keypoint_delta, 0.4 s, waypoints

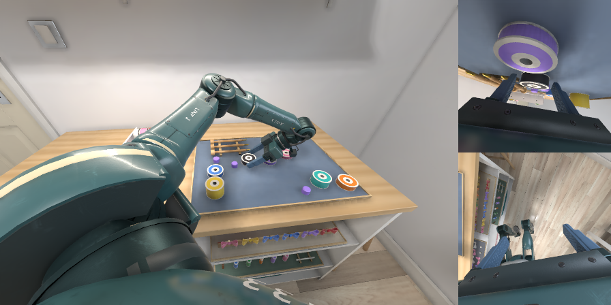R 458 78 -78, 0 100 0, 66 0 -75, 110. L 86 376 463, -73 67 12, -17 -1 -99, 72. Base. Head 49 37. Camera 1184, 0 60 80, 100 0 0

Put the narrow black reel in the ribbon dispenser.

R500500500 L500503500506501540493500461 B500500500
